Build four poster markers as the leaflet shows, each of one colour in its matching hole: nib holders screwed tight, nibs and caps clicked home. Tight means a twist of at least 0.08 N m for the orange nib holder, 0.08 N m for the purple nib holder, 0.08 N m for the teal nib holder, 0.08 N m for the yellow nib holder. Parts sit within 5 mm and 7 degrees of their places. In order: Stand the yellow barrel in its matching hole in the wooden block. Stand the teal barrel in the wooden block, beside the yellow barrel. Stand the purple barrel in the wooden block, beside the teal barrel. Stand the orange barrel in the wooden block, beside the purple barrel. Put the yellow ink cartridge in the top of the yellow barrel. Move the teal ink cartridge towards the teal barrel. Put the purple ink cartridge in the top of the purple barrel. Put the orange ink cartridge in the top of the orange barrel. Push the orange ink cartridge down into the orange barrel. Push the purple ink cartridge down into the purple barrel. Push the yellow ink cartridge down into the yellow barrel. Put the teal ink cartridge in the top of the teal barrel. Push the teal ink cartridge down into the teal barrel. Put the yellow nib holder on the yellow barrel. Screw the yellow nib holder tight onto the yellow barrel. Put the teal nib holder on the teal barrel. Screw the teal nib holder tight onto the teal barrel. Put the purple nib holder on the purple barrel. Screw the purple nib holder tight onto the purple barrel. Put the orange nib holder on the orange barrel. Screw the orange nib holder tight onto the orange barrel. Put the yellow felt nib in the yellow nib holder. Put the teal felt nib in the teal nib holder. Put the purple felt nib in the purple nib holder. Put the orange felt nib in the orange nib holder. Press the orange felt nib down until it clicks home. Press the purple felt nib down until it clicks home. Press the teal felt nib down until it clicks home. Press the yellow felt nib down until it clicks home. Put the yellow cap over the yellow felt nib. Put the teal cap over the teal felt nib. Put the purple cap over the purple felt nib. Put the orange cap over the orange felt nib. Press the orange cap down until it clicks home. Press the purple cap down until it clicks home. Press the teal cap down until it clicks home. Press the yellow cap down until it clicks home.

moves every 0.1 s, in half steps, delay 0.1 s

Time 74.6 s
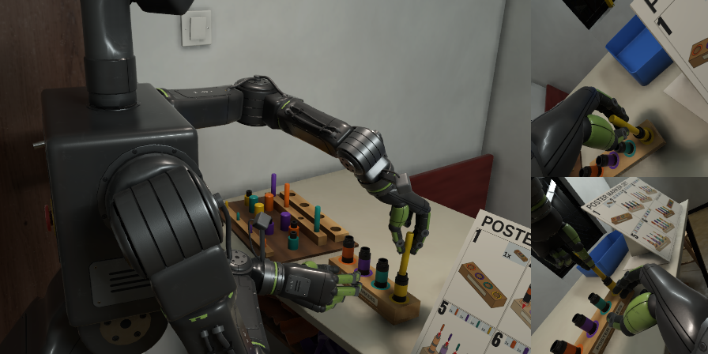C521 R543637482566528570573500432032t515523624i523570626m506571625r490540566l479539560e502637393 L570624483502600499408501460002t516462624i525442626m506447625r490457556l478458551e497567533

Lt500501500i500499500m500499500
Lt500503500i500497500m500497500
Lt500505500i500495500m500494500
Lt500511500i500492499m500485500r500502504l500501504
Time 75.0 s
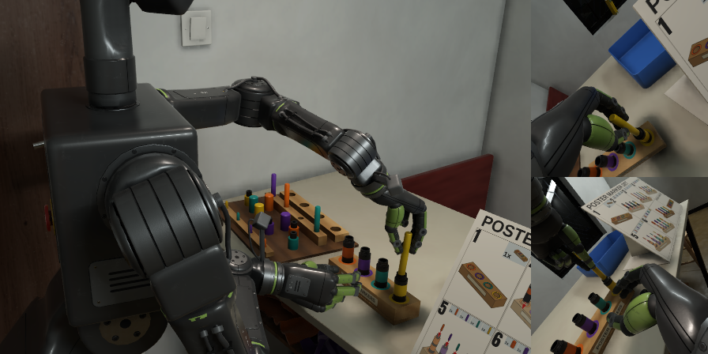C521 R543637482566528570573500432032t515523624i523570626m506571625r490540566l479539560e502637393 L570624484505600499408504460007t515464624i525439626m506446624r490457556l478458551e496567534

Lt500508500i499494499r500501503l500501503
Li499497500m500493501r500502507l501502506
L498494497i499500500m500499501r500501504l500500503
L498476497r500500504l500500503
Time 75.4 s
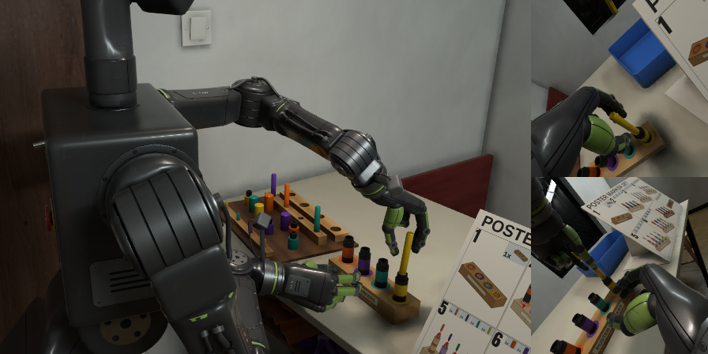C521 R543637482566528570573500431032t515523624i523570626m506571625r490540566l479539560e502637393 L570624484505600499408504460025t515473624i524432625m506433625r490459561l479460556e496567534

L499456498i500501500r500500502l500500502
L495434511r500500502e492462510
L486424526500502500500e477454523
L472444555499506503500r500500502l500500501e451468545
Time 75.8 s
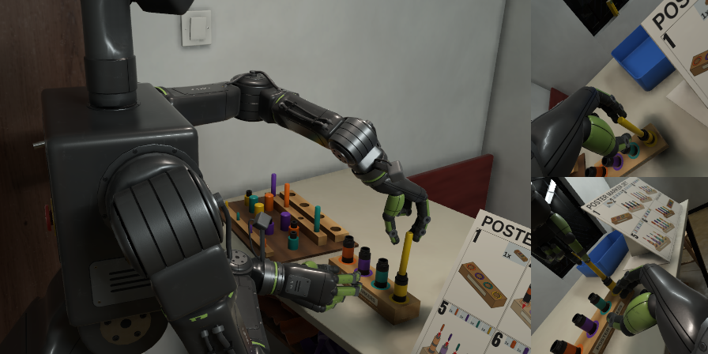C521 R543637482566527570573500432032t515523624i523570626m506571625r490540566l479539560e502637393 L569613485505600499408504461025t515473624i524433625m506433625r490459564l478460558e494560537

L457474583501508504500r500501501e426490562
L453490598501508502500r500501501e415496563
L451500599501510502500l501501501
L452506596499510503500
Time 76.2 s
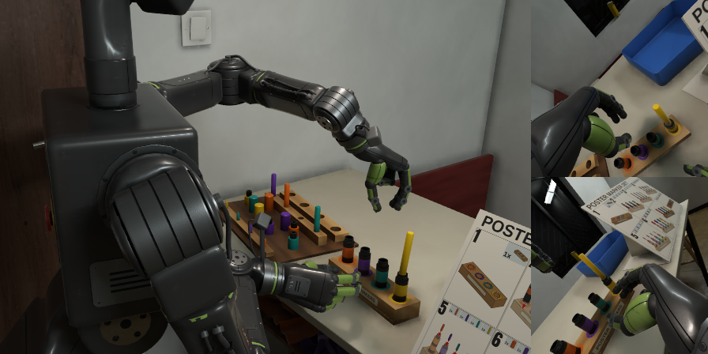C521 R542637482566528570573500432032t515523624i523570626m506571625r490540566l479539560e502638393 L561608503504600499406503466024t515473624i524434625m506433625r490460566l478460559e477559549

L452508596501508502500
L453514595501508502500
L453516595501508502500e412504526
L453520595501508504500
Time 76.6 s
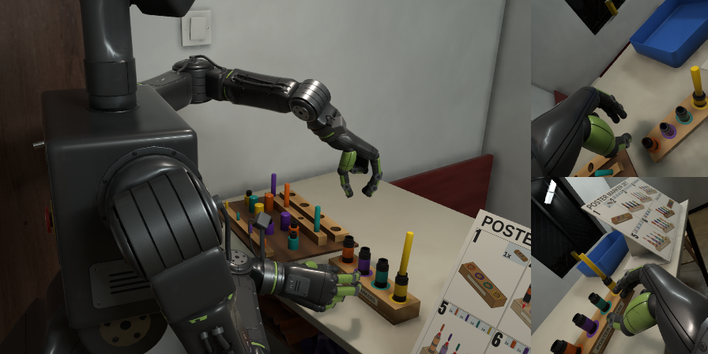C521 R543637482566528570573500432032t515523624i523570626m506571625r490540566l479539560e502638393 L550611524502600498404502472024t515473624i524434625m506433625r490460566l479461560e457561557

L455524594502508503500
L455534591501508502500
L456538588501508502500
L462548576501508502500
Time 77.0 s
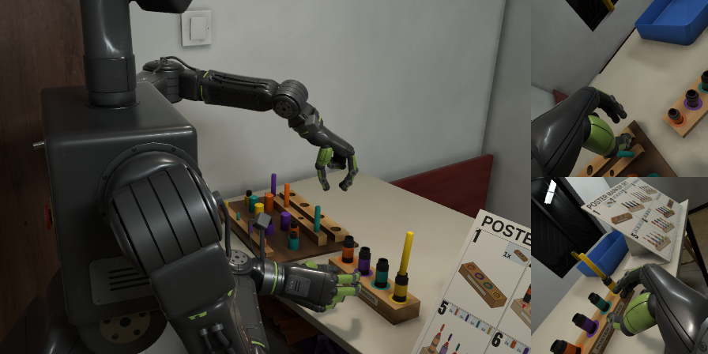C521 R542637482566528570573500432032t515523624i523570626m506571625r490540566l479539560e502637393 L541618545500600499402500478024t515473624i524434625m506433625r490460566l479461560e441563559

L470556559501508502500
L482552534501506502500
L492538513
L498520501
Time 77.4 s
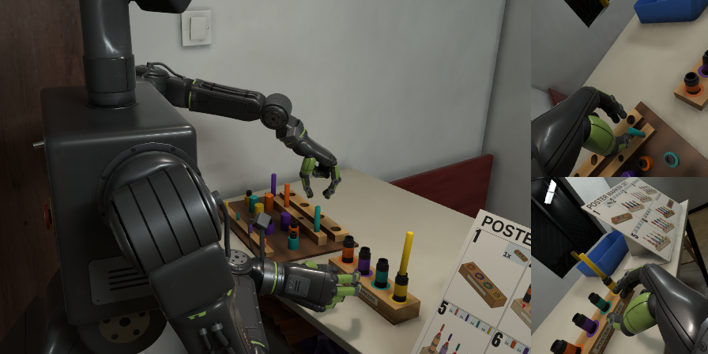C521 R542637482566528570573500432032t515523624i523570626m506571625r490540566l479539560e502637393 L535629556499600499401499483024t515473624i524434625m506433625r490460566l479461560e437566559

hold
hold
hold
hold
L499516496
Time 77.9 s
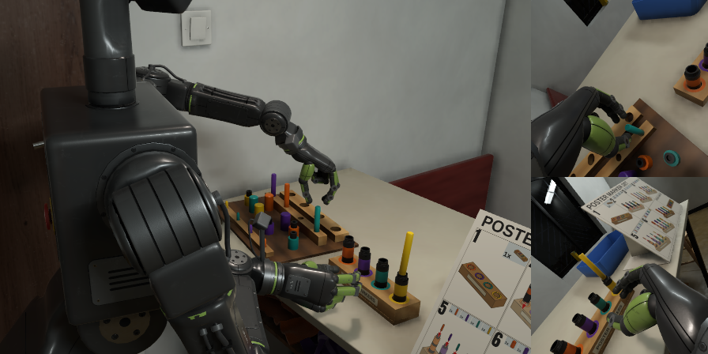C521 R542637482566528570573500432032t515523624i523570626m506571625r490540566l479539560e502637393 L535631556499600499401499483024t515473624i524434625m506433625r490460566l479461560e438566559

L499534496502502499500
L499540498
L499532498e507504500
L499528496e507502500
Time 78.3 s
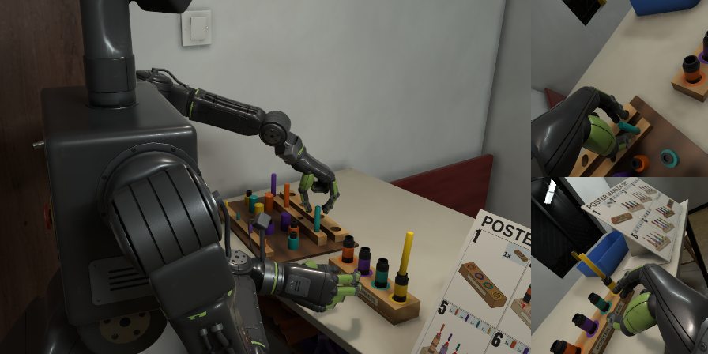C521 R543637482566528570573500432032t515523624i523570626m506571625r490540566l479539560e502637393 L535639556499600500401499484024t515473624i524434625m506433625r490460566l479461560e439568559

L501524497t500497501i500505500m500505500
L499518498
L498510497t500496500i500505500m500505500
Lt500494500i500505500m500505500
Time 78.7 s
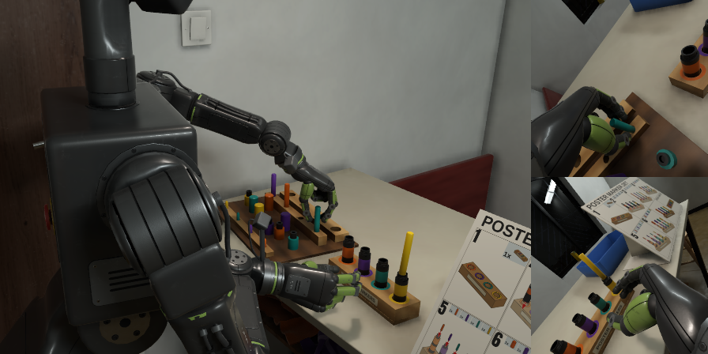C521 R543637482566528570573500431032t515523624i523570626m506571625r490540566l479539560e502637393 L535643556499600500401499484017t515470625i524438625m506438625r490460566l479461560e440569559

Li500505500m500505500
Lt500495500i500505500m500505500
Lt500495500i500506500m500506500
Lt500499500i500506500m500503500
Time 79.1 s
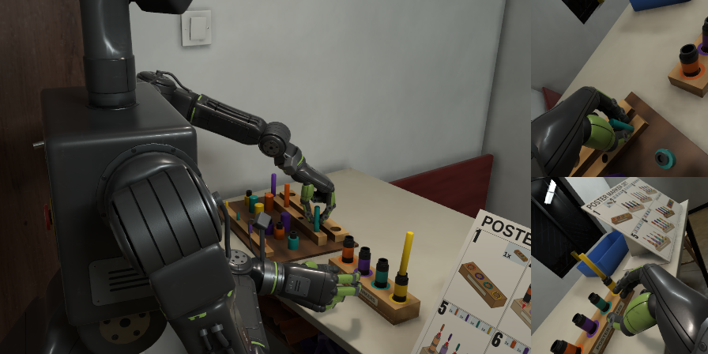C521 R543637482566528570573500432032t515523624i523570626m506571625r490540566l479539560e502637393 L535643556499600500401499484007t515466625i524443626m506443626r490460566l479461560e440569559

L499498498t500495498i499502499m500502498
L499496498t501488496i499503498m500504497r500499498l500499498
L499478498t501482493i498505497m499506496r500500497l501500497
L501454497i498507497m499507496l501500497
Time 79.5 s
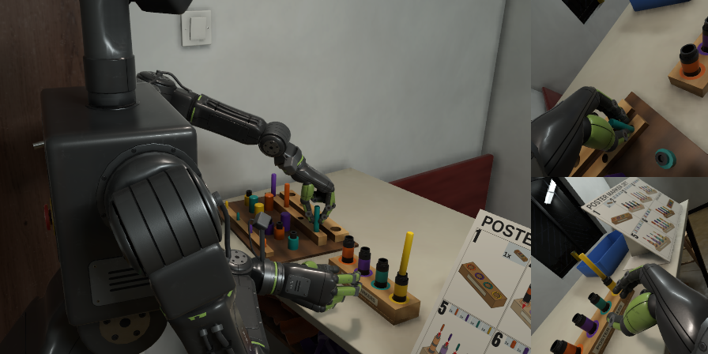C521 R543637482566528570573500431032t515523624i523570626m506571625r490540566l479539560e502637393 L535642556499600500401499484005t516464624i524444626m506444625r490460564l479461558e440569559

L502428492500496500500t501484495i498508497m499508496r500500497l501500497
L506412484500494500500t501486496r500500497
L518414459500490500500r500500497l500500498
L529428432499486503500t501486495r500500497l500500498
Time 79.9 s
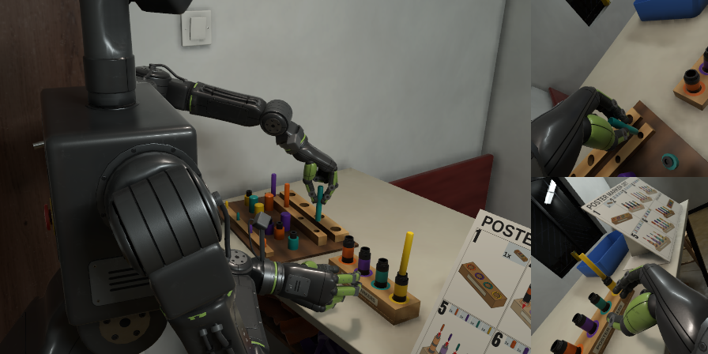C521 R542637482566528570573500432032t515523624i523570626m506571625r490540566l479539560e502637393 L537626552500600499402500479004t516463624i524444625m505444625r490460561l479461555e439565559

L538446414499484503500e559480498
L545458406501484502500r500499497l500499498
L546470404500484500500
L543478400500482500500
